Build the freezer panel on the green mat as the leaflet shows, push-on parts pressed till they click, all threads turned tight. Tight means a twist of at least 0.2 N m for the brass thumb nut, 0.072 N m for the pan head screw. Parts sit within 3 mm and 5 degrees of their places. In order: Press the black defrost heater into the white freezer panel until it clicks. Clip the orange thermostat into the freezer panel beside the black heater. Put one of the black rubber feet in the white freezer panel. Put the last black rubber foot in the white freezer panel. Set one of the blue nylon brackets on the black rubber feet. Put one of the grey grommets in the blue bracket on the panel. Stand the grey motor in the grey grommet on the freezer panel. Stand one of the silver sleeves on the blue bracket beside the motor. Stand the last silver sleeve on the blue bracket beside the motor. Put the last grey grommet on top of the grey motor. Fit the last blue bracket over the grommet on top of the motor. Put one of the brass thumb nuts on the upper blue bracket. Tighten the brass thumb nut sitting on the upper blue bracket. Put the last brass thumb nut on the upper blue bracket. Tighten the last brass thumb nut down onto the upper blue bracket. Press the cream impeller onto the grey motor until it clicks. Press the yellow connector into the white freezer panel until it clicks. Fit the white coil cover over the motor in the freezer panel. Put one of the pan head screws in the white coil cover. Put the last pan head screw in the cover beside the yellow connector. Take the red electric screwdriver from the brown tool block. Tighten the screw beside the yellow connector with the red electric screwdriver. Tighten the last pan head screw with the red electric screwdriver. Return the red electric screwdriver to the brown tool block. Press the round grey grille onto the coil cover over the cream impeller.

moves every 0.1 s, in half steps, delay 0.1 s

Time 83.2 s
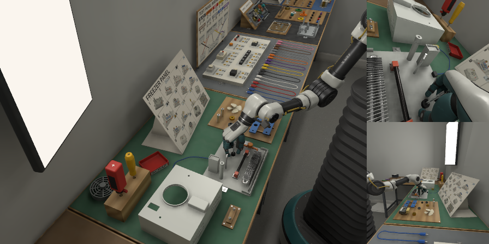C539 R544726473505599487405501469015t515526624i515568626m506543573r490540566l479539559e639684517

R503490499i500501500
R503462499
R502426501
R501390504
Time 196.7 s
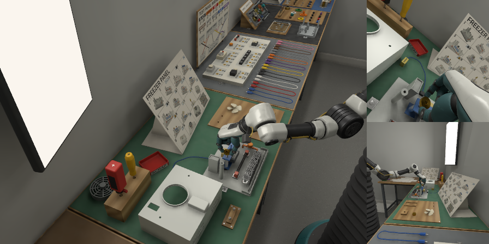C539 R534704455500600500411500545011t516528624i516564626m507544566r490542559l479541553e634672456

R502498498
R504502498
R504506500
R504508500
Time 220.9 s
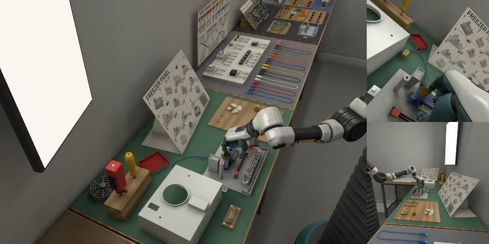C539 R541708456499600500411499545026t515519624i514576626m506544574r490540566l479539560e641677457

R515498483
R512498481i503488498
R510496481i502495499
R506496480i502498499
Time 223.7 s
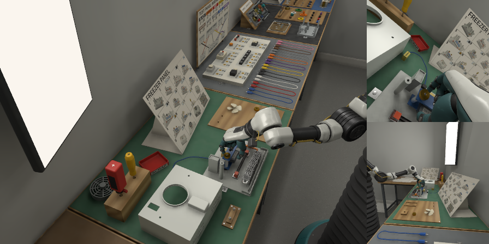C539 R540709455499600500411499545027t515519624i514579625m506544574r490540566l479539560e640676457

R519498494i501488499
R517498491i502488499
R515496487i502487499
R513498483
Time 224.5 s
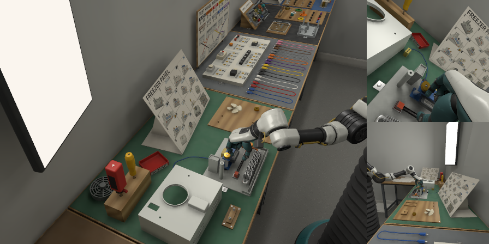C539 R544709453500600500411500545021t515519624i516567624m506544574r490540566l479539560e643678455

R498496482i501503501
R495496486i500505501
R493496489i500506501
R493498491i499507501
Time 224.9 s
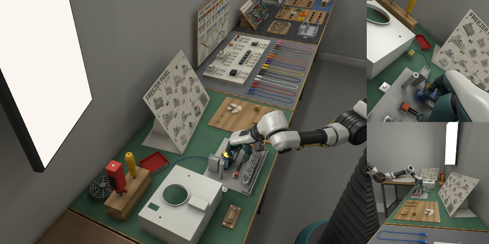C539 R543708450500600500411500545022t515519624i516568624m506544574r490540566l479539560e643677453

R491498491i499508501
R488498495i499509501
R486498497i499510501
R486498501i498512501
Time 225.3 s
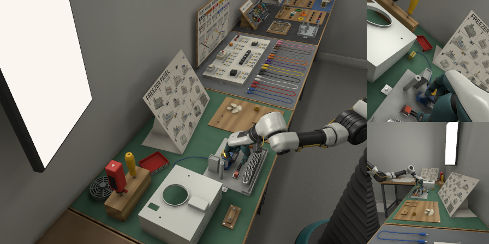C539 R541709448500600500411500545022t515519624i516568624m506544574r490540566l479539560e641675453

R488496505i498513502
R489496509i498513501
R491496515i498513501
R490496517i497514501
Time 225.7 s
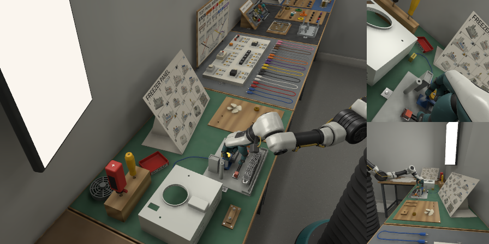C539 R539709449500600499410500545024t516519624i516573625m506544574r490540566l479539560e639674453

R494496518i497512501
R496496522
R500498524i497514500
R502496500500500500500i496514500
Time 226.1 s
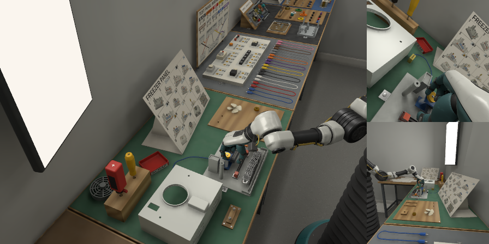C539 R538708450499600499410500544024t515519624i517572626m506544574r490540566l479539560e638674454

R502498498502502500500
Ri496508499
Ri501493499
Ri502490499
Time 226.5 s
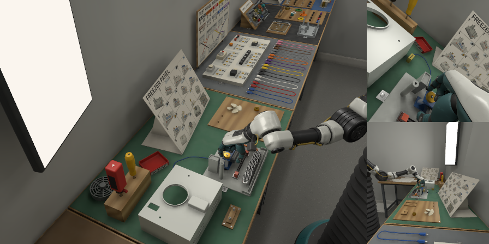C539 R538709450499600499411500545030t515519624i512585625m506544574r490540566l479539560e638674454

Ri502490500
Ri502492500
R500490500500498500500t500503500i501500500
R494478501502492500500i500502500
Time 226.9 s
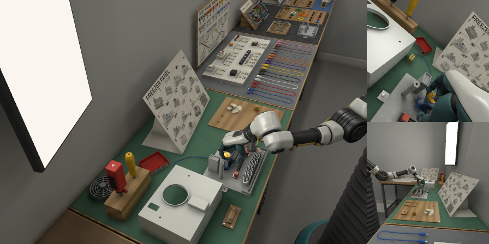C539 R538709450500600500410500544027t515519624i515578626m506544574r490540566l479539560e638674454

R487472511504476504500
R488478525505448510500i500496500
R491490531505438514500t501516497i502480497m500500498r500500498l500500498
R498494522503458510500t499502500i500495500m501500500r500500501l501500500
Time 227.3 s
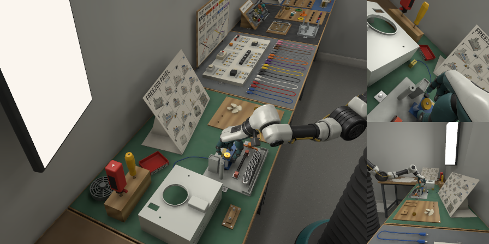C539 R535705454494600502402494519020t516524624i515573625m506544574r490540566l478539559e639676460

Ri499497500m500500501r500500501
R502496496i499503501r500500501l500500501
hold
hold
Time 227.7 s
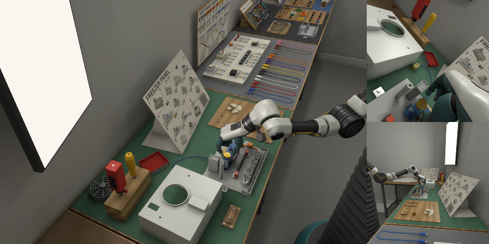C539 R535705454492600502401492512018t515524624i515571625m506544574r490540566l479539560e640677462

hold
R504504502
R504512504
R504520504
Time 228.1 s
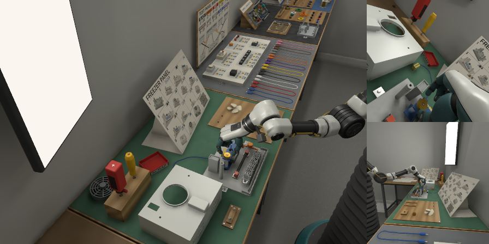C539 R535706455492600501401492512018t515524624i515570625m506544574r490540566l478539560e640677462

R502518502498500500500
R502510500
R502502500
hold
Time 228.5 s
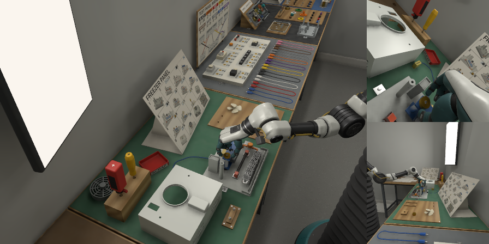C539 R535709455493600501401492512018t515524624i515570625m506544574r490540566l478539560e640678463

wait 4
R502494496
hold
hold
hold
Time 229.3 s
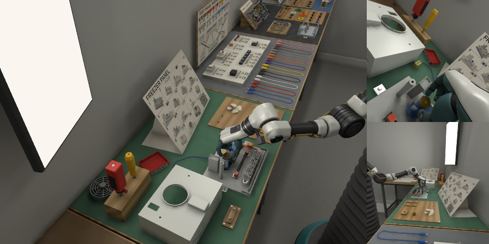C539 R535709455492600501401492512018t515524624i515570625m506544574r490540566l478539560e640678463

Rt500505500i500496500
hold
Ri500495500
Rt500504500i500495500
Rt500499500i500495500
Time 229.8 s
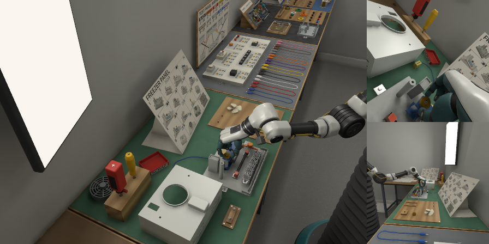C539 R535709455493600501401492512012t515528624i515566625m506544574r490540566l478539560e640678463

Ri500497500
Rt501514496i502486495m500500498r500500499l501500499
Rt503530489i505472488m500500497r500500497l501500497
Rt505540481i507463479m500500497
Ri508464480m500500497r500500497
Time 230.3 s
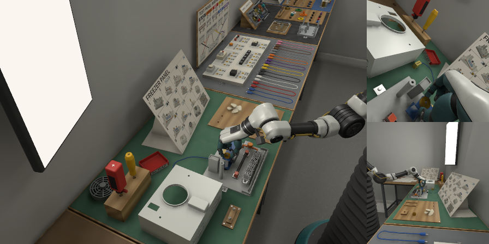C539 R535709455493600501401493512009t515529624i515563625m506544572r490540564l479539558e640678463

Rt505540481i508463480m500500497r500500497l501500497
Rm500500497
Rm500500497r500500497
Rm500500497r500500497l500500498
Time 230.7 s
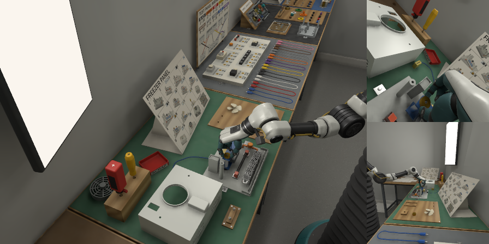C539 R535709455493600501401493512008t515530624i515563625m506544569r490540561l479539555e640677463

R502496498502506502500
R502496498502520502500m500500497r500501498l500501498
R502496498500534502500
R502496500500540502500m500500497r500501498
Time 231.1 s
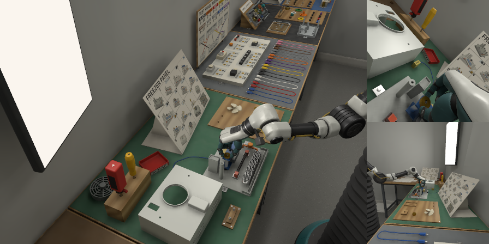C539 R535709455492600502402492520008t514530624i515562625m506544566r490540558l479540553e640677461

R504496500500542500500
R504496502502540500500m500501498r499501499l500501499
R504496502502540500500
R506496503502542500500
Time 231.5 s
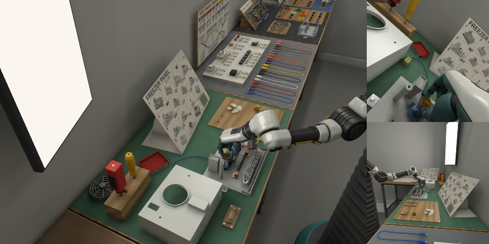C539 R534709455493600503411492545008t510531623i516562625m506545563r490541557l479541552e638675456

R506496503500542500500t512538481r500502499l500501499
R506496503500542500500
R508496505502542500500
R508496503502542498500t515538481
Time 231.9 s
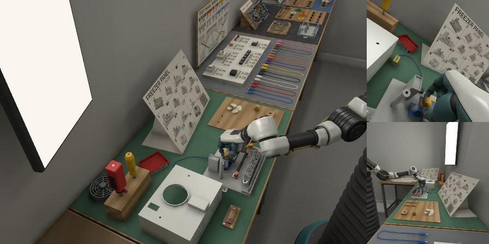C539 R534709455493600505426492567007t508531623i517562625m506545563r490543556l478542551e635670452

R508496503502538498500
R508496503500528498500
R508496503500520500500
R510496503500516500500t516538481i506464481
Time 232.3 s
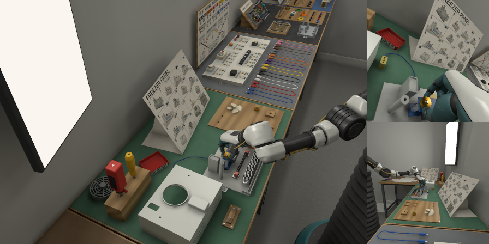C539 R534709455495600506442492581008t509531623i517562625m506545563r490543556l478542551e631666449

R510496503500516500500
R508496503502514498500
R508496503502512498500
Rt515539480i506464481
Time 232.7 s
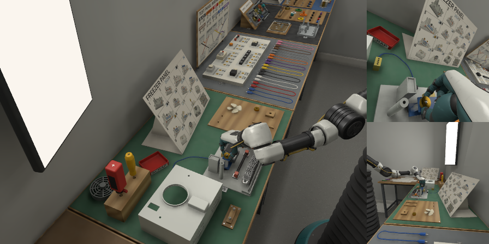C539 R535709455495600507449492586008t510531623i517562625m506545563r490543556l478542551e629664448

hold
hold
R504496500500500500500t516539480
hold
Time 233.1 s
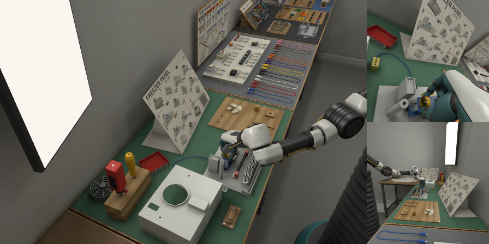C539 R535709455495600507450491586008t511531623i517563625m506545563r490543556l478542551e629664448

hold
hold
R502496498500500500500
hold
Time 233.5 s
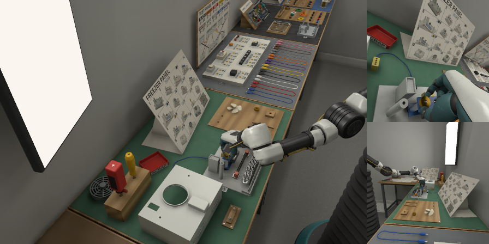C539 R535709455496600507450492586009t513530624i516563625m506545563r490543556l478542551e629663448

hold
Rt515540479
Rt511529488i504474489
Rt504509498i501492498
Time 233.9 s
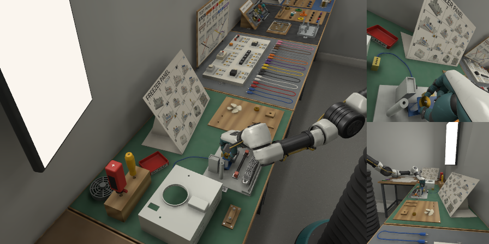C539 R535709455496600507449492586009t513530624i516563625m506545563r490543556l478542551e629664448

Rt500499500i500501500
Rt499497500i499503500
Rt500494500i499505500m500500501
Rt501492500i499507500m500499505r500498503l500499501
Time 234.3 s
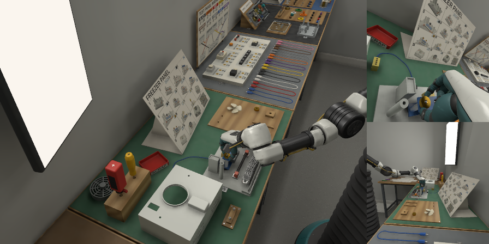C539 R535709455495600507450492586014t512527624i516566625m506545563r490543556l478542551e628663448

Rt502494500m500498507r500498506l501498505
Rt502498500i500502500m500498508r500499505l500498504
Ri500499500m500500506r500500503l501498506
Rt501502500m500501504r500500502
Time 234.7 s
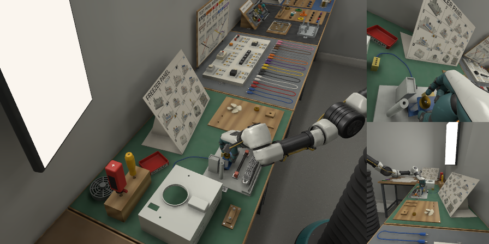C539 R535709455495600507450492586020t515522624i515571625m506543571r490541561l478540555e628663448

Rm500500502r500500502l501500504
Rm500500502r500500502l500500502
Rr500500502
Rr500500502l500500501
hold
Rr500499501
R504496502500502500500r500499501
